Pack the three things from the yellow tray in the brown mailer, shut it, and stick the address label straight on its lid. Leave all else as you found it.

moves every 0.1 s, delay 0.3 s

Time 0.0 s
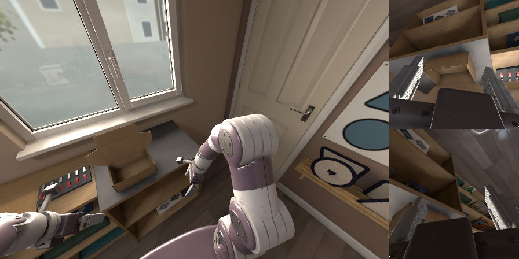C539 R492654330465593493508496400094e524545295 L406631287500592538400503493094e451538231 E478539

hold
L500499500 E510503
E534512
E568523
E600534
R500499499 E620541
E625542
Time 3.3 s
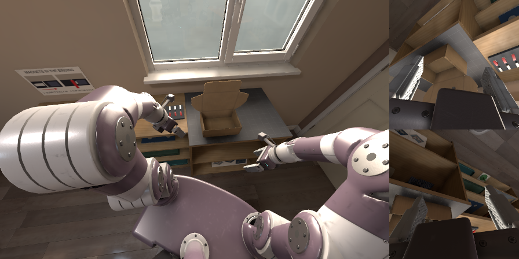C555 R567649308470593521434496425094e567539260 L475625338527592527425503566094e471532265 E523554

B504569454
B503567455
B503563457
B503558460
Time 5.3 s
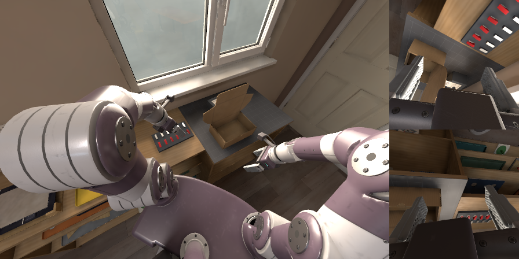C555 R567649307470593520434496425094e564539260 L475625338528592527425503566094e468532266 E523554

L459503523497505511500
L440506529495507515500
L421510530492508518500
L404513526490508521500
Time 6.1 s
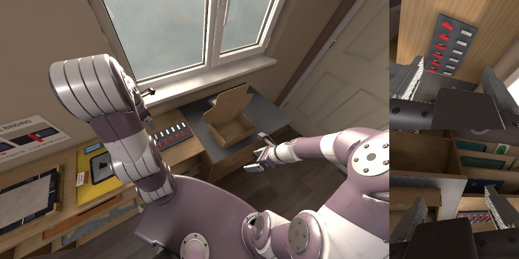C555 R567649307470593521434496425094e564539259 L439630353503599513436492576094e459534293 E523554

L394518476484505519500
L412514472485504516500
L433510473487503512500
L456506480491502509500
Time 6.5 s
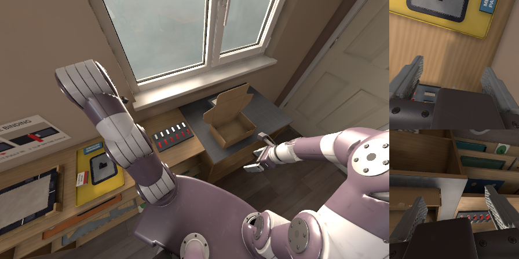C555 R567649307470593521434496425094e565539259 L383640351472595488448496586094e440545312 E523554

L477503489
L493500496499501503500
hold
L501498499
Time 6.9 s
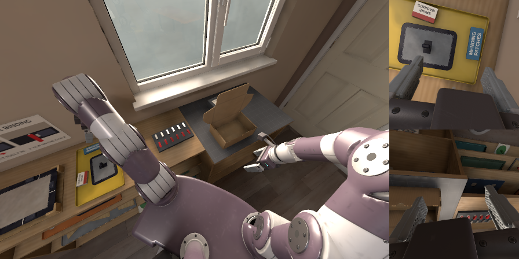C555 R567649307470593521434496425094e565539259 L358644342459588475452503587094e426556316 E523554

hold
hold
hold
L501498498
hold
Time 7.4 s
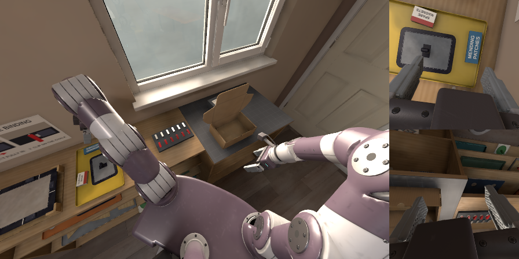C555 R567649307470593520434496425094e565539259 L357644342458587475452502588094e425557316 E523554

hold
hold
L496509504500500500494
L490520510500500500483
L485529515
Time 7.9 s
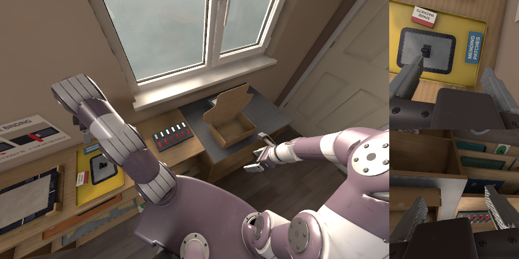C555 R567649307470593520434496425094e565539259 L357644342457587475452502588094e425557316 E523554

L482535518501500501490
L482538520
L482536519501501502494
L485530515
